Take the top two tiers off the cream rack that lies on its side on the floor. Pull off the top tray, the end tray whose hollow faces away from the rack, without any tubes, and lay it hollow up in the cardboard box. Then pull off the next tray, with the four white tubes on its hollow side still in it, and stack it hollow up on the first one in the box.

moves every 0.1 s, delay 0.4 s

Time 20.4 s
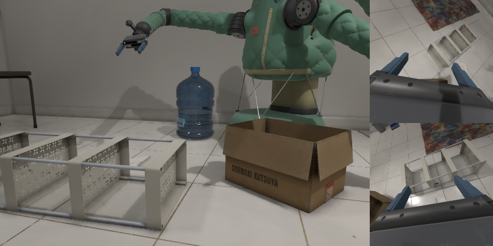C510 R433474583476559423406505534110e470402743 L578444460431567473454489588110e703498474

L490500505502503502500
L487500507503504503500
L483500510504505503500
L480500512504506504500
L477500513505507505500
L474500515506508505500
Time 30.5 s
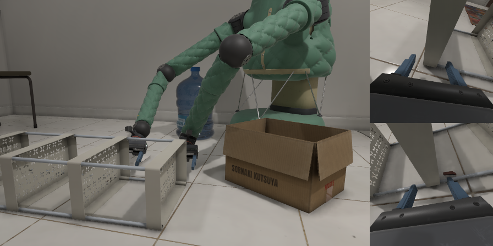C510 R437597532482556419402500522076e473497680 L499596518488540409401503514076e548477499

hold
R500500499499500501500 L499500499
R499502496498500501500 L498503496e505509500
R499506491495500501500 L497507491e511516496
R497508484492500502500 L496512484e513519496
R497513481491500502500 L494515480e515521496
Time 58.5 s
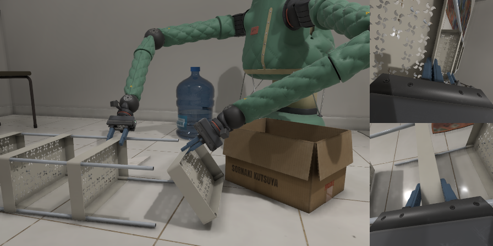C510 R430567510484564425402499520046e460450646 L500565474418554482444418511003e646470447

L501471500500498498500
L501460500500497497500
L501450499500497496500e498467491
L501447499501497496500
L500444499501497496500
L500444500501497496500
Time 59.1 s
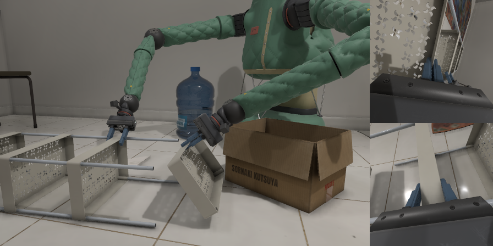C510 R430567510484564425402499520046e460449646 L500557474419555480442419510003e647463445

L501444500501497496500
L502447500501496496500e500471496
L507454501501495494500e500475497
L513464504501494493500e501481498
R503496501 L523478507502492490500
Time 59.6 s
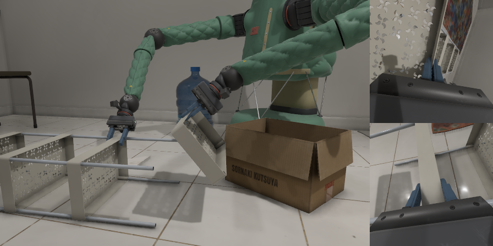C510 R430567510484564425402499520046e460449646 L500530474425562477436423505003e649446442

R507494501 L530490509502490488500
R513492501499501500500 L536498510503489487500
R519490501499501500500 L539501511503488487500
R526490501499502500500 L541503512503488486500e499496500
R530491502499503501500 L541504513504488486500e498495500
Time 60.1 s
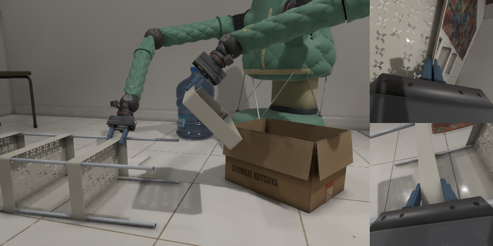C510 R431566510484565425402500520046e460448646 L507512476437572471426433494003e652436441

R533495503499503501500 L541504512504488486500
R533496503499503501500 L541505513503489486500
R534497502499503500500 L543508513503489486500
R533498502499503500500 L543513514503490487500
R532499502499503500500 L546518515503490488500e505505500
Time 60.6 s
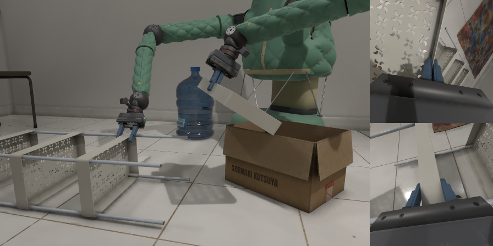C510 R443564511479565427404500527046e459444647 L528513482462586466416453474003e654433441

R528500502499503499500 L548522516502491489500e506508501
R520502502499501499500 L548524516502491490500e508509501
R513504501499500499500 L548525516503491490500e508510502
R507505501 L549526516503491489500e507510502
R503503500 L547524516503492489500e506510502
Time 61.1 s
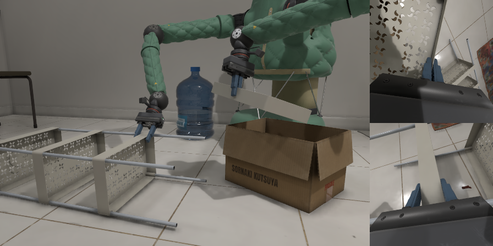C510 R460564512471564429407499536046e460446646 L551520489489594467414475456003e658435441

R501501501 L544522516502493490500
L539519514502493492500
L530514511502495494500
L519509507502497495500
L508503503
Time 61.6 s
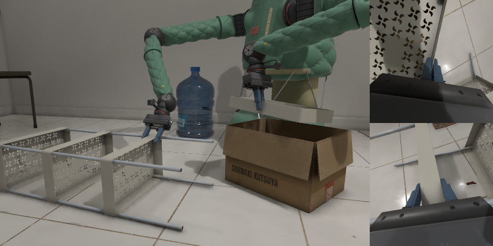C510 R465566513470563429407498537046e460449646 L576534497511595471419492442003e664440442

hold
hold
hold
R500497501500500500500
hold
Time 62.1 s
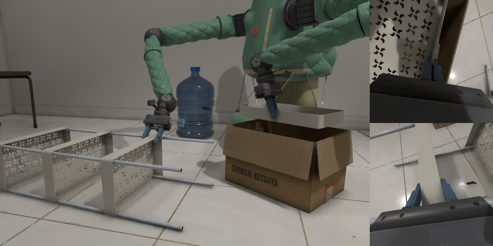C510 R465566513470564429407498537046e460449646 L587540501521594474422500437003e666442443

R500497500
hold
R500497501
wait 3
R500499500500500500530 L501499501
L501501500500499499500
L501506500
L501512500
L501521500
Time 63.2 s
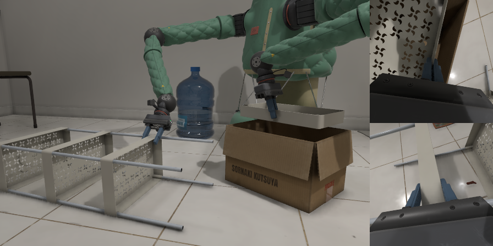C510 R465566513470564429407498537046e460449646 L587540501521594474422500437003e666442443

L501529500
R501496500 L501536500
R501493499500500499500 L500540501e481517501
R500486499 L500541501e480517501
R500480500 L500541501e481519502
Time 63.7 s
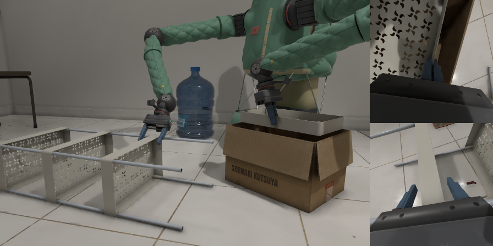C510 R465566513471564429407498537076e460449646 L587550501522594474423500437003e664446443

R500476501 L500542501e482521503
R500477501 L500542501e482522504
R500482500 L500541501e482521504
R500488500 L501542501e482522505
R500494500 L500541500e482522506
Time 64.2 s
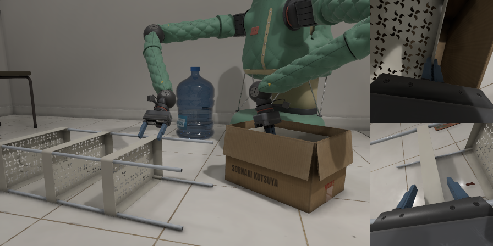C510 R465559513471564429407499537076e459442646 L587573501522594474423500436003e655455444

L500538500e483521506
L500533501e485519506
L500526501e488516505
L500517500e491512504
R500498501 L500512500e493509503
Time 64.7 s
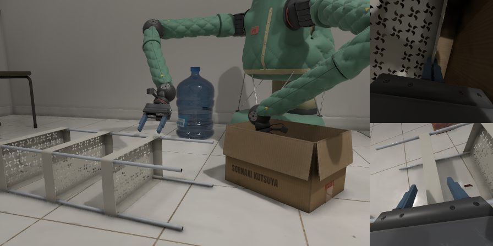C510 R465554513471564429407499537076e458438646 L588593501522594474423500437003e648464446

L500507501e494506502
L500504500
hold
hold
hold
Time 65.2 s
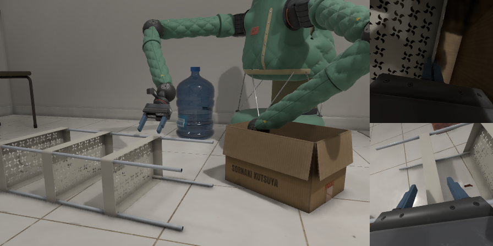C510 R465554513471564429407499537076e458438647 L588606501522594474423500437003e643471448

L500499501
L500501501500500500517
L500501500
hold
L501500500
hold
L500494500
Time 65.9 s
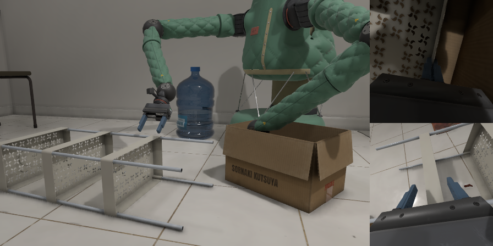C510 R465554513471564429407499537076e458438646 L587607501522594474423500437017e642472448

L500489500
L500481500
L500473500
L500463500
L500454500e513477493
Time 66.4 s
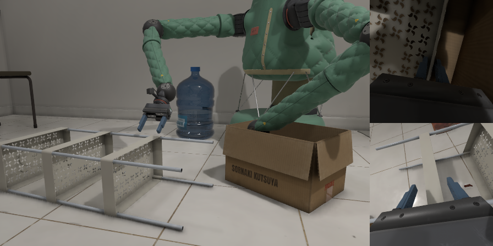C510 R465554513471564429407499537076e458438647 L588605501522594474423501437020e643471448

L501448500e515474493
L500445499e517475494
L500444500e517476495
L500443500e518477496
L501443500e518477497
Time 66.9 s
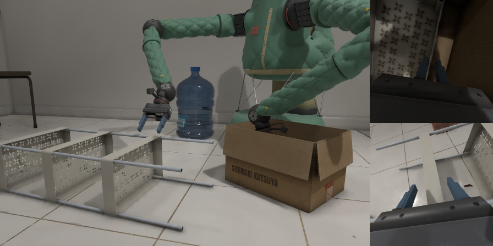C510 R465554513471564429407499537076e458438647 L588585501522594474423500437020e650461445

L501444500e518477497
L500446500
L500449500
L500460500
L500473500
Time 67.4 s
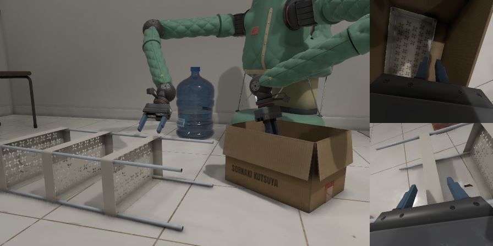C510 R465554513471564429407499537076e458438647 L588556501521594474423500437020e661448443

L500487500
hold
hold
hold
hold
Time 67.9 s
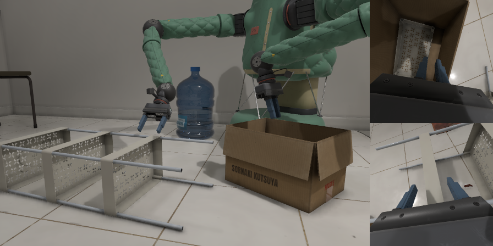C510 R465554513471564429407499537076e458438647 L588539501522594474423500437020e667442443

L494498503499501500540
L485499505497502500540
L473499509495505499540e453507497
L462500513494507499540e437507498
L453499517493509498529e425509501
R499498501499500500500 L450499517492509498500
R495497505498501501500 L449499518491509498500
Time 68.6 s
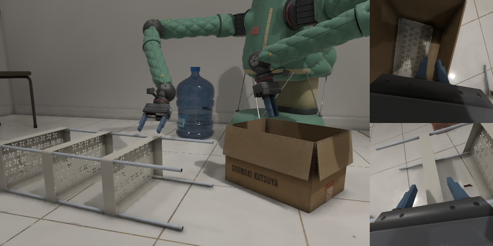C510 R465554513471564429407499537076e458438647 L583539502522593471421499438036e658443442

R489497511497501503500 L448499518491509499500
R479497519494502506500 L448499518492510499500
R469496527491503509500 L447499517492510498500e432505521
R462496534489503511500 L448499518491510498500e432500524
R459495537488504512500 L448499518491510499500e429486528
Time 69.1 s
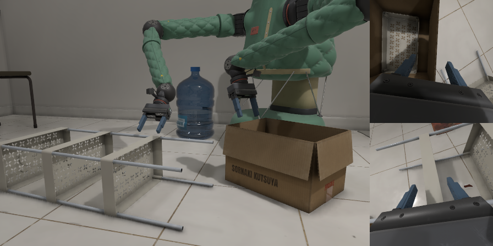C510 R463554514470563428407499538076e458440650 L558540510519587455412495452076e619448445

R457495539488504512500 L447499518491510499500e431486532
R457494539487504512500 L447499518491509498500e438491533
R457495539487504513500 L448500519492509498500
R458495538487504513500e512534540 L448499518492510498500
R460495537488504512500 L448499518492510498500
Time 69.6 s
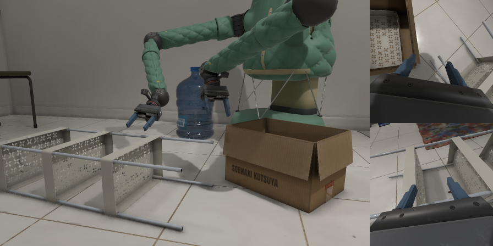C510 R445552529456544421411490544076e457457678 L530540519512579440405492470076e583445459

R460496538489504511500 L447499518492510499500
R468505531492502507500 L451501517492510499500
R475515523496500503500e506514505 L455506515492510499500
R486527512502498497500 L464518511492509499500
R494537505507496492500 L472530507493509499500e475517533
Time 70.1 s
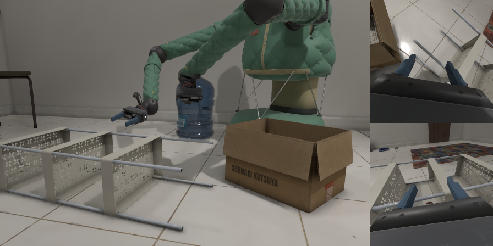C510 R423551550444515418417482553076e462472700 L502540529504568427401493488076e557444477

R500545500509494488500 L482541503493508499500e481522529
R501547499510494487500 L488548501493508499500
R502548498511494487500 L492552500494508498500e493540523
R503546498511494487500 L492552499494508498500e496544523
R503544500511494487500 L492553499494509499500e495543527
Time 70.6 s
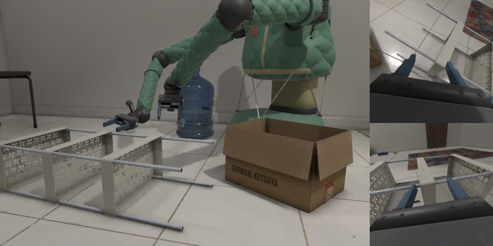C510 R414564558447518417415484550076e464476700 L482550535493557418400495505076e542448495

R503540500510495488500 L492553500493509499500e494540531
R502528499507496492500 L492549500494508499500e495537531
R502517499505497495500 L493544500495507499500e502540524
R502507500 L495532500497505499500e506535516
R501499500501500499500 L498520500498503500500e508529509
